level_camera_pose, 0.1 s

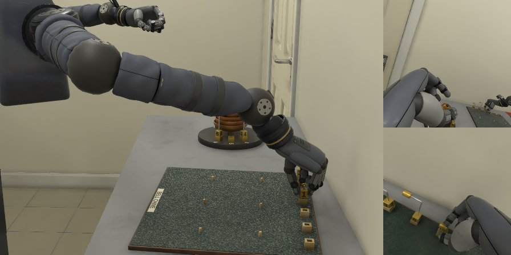R 234 449 1058, 3 98 20, 99 -1 -13, 2, tips 15 34 124, 16 58 125, 6 44 66, -10 40 59, -21 40 53. L -112 180 1672, 31 36 -88, -93 33 -19, 11, tips 15 -28 124, 15 -65 126, 6 -43 74, -10 -40 67, -21 -39 59. Base. Camera 491, 0 29 96, 100 0 0
R558612515503598520599499487002t500500500i500500500m500500500r500500500l500500500 L472545668531536412407533481011t500500500i500500500m500500500r500500500l500500500 B500500500

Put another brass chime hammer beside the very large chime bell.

R557609515503598520599499487000t502514495i502487495m500500497r500501499l500501498 L472545668531536412407533481012
